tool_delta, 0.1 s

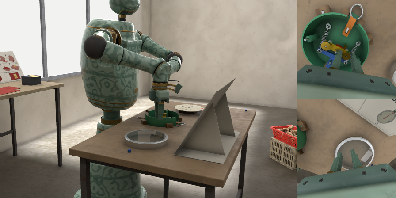R 52 352 1314, -1 100 1, 31 1 -95, 27. L 67 413 1558, 0 100 -1, -16 -1 -99, 28. Base. Camera 458, 0 21 98, 100 -2 0

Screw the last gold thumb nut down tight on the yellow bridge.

R500500500 L500500499500500444500 B500500500
